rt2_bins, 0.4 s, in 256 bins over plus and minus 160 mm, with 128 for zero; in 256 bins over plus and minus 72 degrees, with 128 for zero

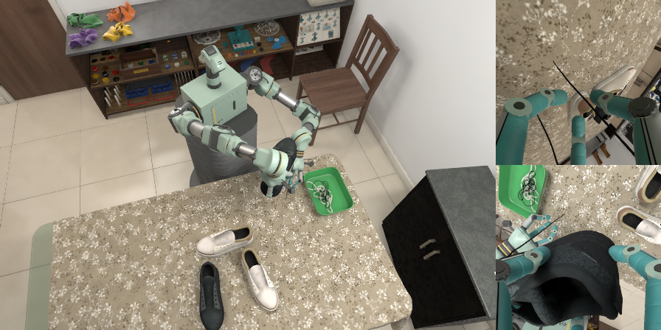R 591 -126 464, -13 18 -97, -46 -88 -10, 87, tips 0 -46 146, 42 24 146, -53 29 146. L 548 39 185, 35 -54 -76, 94 15 32, 32, tips 0 25 146, 21 -12 146, -21 -12 146. Base. Camera 994 -568 1564, -41 32 -85, 64 77 -1

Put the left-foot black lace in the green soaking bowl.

0 128 128 128 128 128 128 125 128 128 128 128 128 128 128 128 128 135 116 128 128 128 128 192 128 131 129 131 127 129 125 127 129 128 128 128
